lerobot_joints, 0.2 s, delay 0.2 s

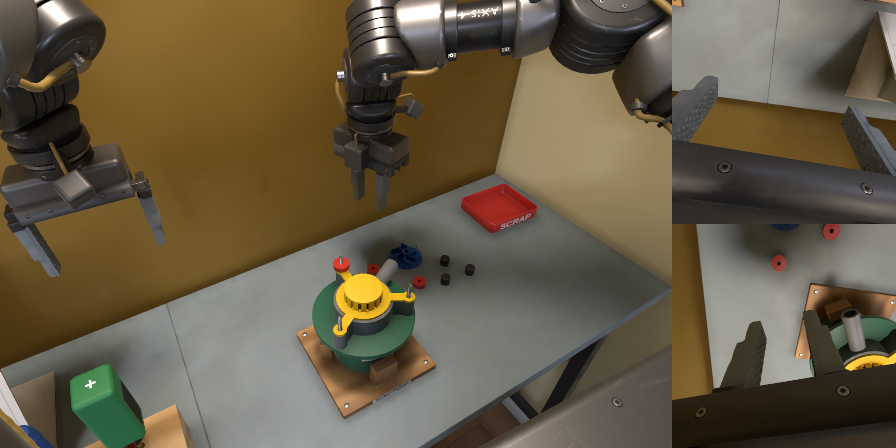R joints 124 -4 -120 71 -71 42 47, 578 -39 1002, 0 0 -100, -90 -43 0, 35. L joints 143 29 -136 89 -77 44 136, 532 343 1087, 0 0 -100, 0 100 0, 110. Torso joints 624. Camera 70 231 1432, 71 -29 -65, -41 -91 -4
{"right_j1.pos": 123.6, "right_j2.pos": -3.5, "right_j3.pos": -120.3, "right_j4.pos": 70.9, "right_j5.pos": -70.7, "right_j6.pos": 41.9, "right_j7.pos": 47.2, "right_grip.pos": 32, "left_j1.pos": 142.5, "left_j2.pos": 29.4, "left_j3.pos": -136.3, "left_j4.pos": 88.9, "left_j5.pos": -77.4, "left_j6.pos": 44.1, "left_j7.pos": 135.8, "left_grip.pos": 100, "t1.pos": 624.4}

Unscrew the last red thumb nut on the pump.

{"right_j1.pos": 126.4, "right_j2.pos": -6.9, "right_j3.pos": -115.3, "right_j4.pos": 74.8, "right_j5.pos": -71.2, "right_j6.pos": 42.4, "right_j7.pos": 109.0, "right_grip.pos": 32, "left_j1.pos": 142.6, "left_j2.pos": 29.4, "left_j3.pos": -136.3, "left_j4.pos": 88.9, "left_j5.pos": -77.4, "left_j6.pos": 44.1, "left_j7.pos": 135.7, "left_grip.pos": 100, "t1.pos": 623.8}
